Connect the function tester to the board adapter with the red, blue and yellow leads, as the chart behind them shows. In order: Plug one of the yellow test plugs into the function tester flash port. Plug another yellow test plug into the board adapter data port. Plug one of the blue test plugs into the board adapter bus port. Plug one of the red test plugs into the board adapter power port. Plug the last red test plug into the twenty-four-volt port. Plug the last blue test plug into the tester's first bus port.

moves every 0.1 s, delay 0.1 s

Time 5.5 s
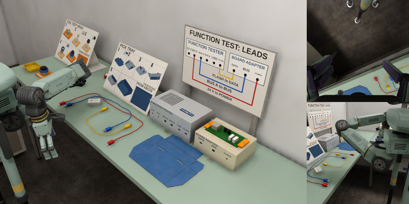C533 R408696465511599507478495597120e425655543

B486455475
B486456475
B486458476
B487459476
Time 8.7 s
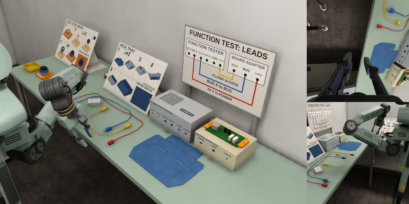C533 R440679471529594517566467568031e405658545

R501503565511526503500e426529524
R500504567511526504500e429530516
R500503566511526505500e437528509
R500503567511527505500e439524502
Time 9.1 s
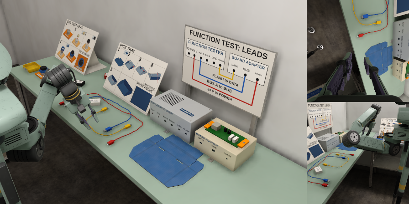C533 R441680498531593519587464535031e377670553

R500503566511527506500e439515496
R499504565511526506500e441506490
R498506565511525506500e444497484
R497510565510525506500e447492480
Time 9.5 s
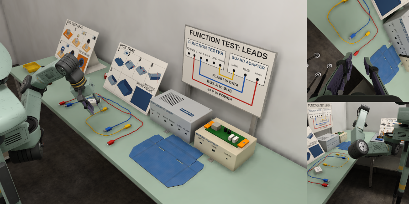C533 R440682524531593520595470495031e354674549

R494516564510526507500e451488477
R491522561511526507500e462496481
R488528560512526506500e472514489
R486533557511525506500e483529497
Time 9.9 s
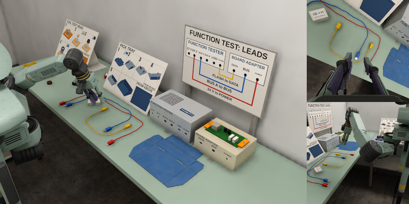C533 R438689550529593522589482458031e338674542

R486536556511524507500
R488536554510522507500
R491534549508516505500
R494530543505509503500
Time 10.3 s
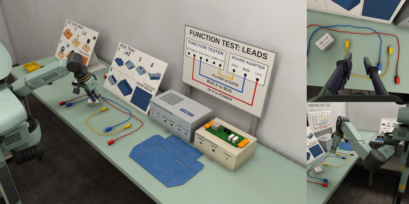C533 R432703572528593524571497430031e334686542

R497523533
R499515521
R500508510
hold
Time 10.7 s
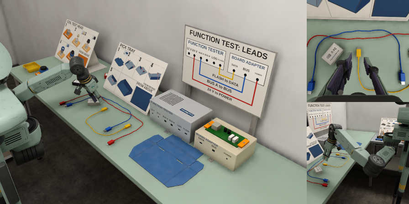C533 R431711583528593525568500426031e334690543

hold
hold
R503505501
R506512502
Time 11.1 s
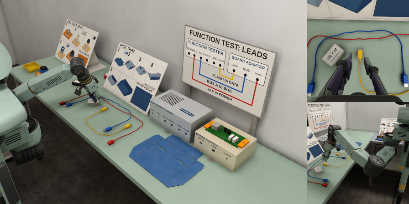C533 R431712584528592526568500427031e335690543

R508520502
R508525501500501500500
R506524501
R504520500
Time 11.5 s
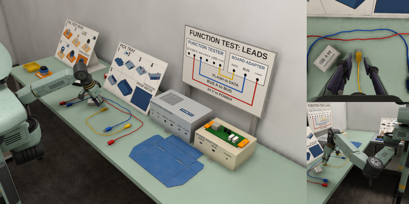C533 R434721585528593525567500426031e336695543

R501513500
R500509500
hold
R500503500
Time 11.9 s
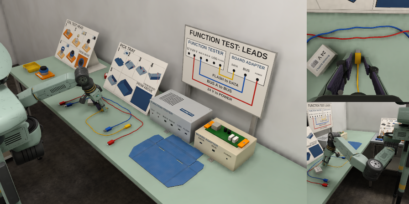C533 R435725585528592526567500426031e336697543

R500503500500500500500
hold
hold
R499504499
R498505498
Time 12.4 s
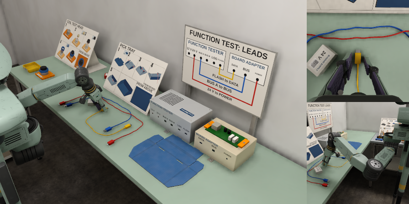C533 R435725584528592527567501426031e335697543

R497505498
hold
hold
hold
